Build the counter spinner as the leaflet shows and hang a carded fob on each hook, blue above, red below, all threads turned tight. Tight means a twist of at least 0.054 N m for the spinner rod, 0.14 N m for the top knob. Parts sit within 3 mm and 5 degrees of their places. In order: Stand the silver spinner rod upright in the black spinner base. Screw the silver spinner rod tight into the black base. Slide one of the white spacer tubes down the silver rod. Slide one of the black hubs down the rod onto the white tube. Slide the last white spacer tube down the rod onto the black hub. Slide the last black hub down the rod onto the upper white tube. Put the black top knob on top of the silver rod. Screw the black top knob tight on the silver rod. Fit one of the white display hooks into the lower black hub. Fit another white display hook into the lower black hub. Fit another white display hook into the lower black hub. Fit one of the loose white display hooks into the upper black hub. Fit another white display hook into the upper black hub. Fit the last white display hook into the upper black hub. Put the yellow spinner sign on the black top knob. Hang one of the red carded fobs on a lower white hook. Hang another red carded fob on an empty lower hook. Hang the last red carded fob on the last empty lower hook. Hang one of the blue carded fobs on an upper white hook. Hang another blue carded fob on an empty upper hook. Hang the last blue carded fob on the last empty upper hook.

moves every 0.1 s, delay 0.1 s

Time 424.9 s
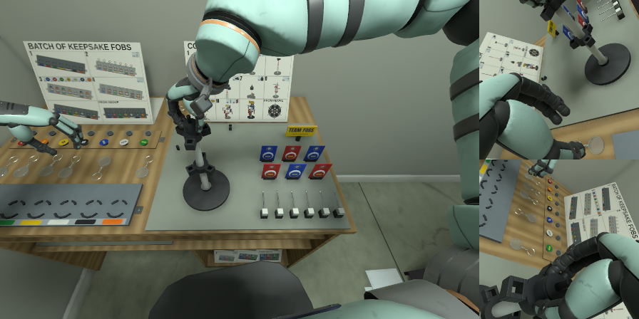C552 R475565325500600500413500549026t513518605i520556605m506557606e569509313 L407574317500600500414500450031t513482605i520439606m506439606e368562245 E490548

Rt500503499i499500500m500499499
Rt501509498i499499499m500497498
Rt501515497i499496499m499494498
R502499499501502500500t501512498
R501499499500513500500i500495499
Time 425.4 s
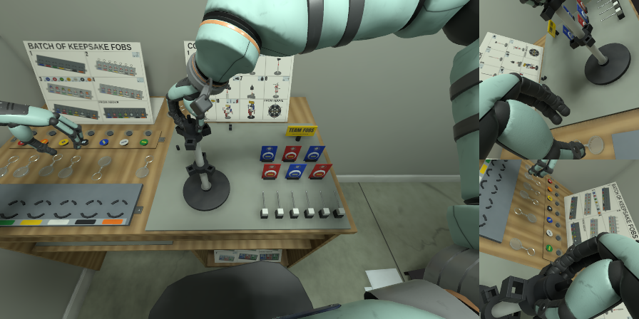C552 R475565325500600500413500549023t513521604i520556605m505556605e568509313 L408574317500600500414500450031t513482605i520439606m506439606e368562245 E490548

R501499499500526500500t500510498m500494498
R501499499500539499500
R501499499500548499500t501511497
R501499499501551500500
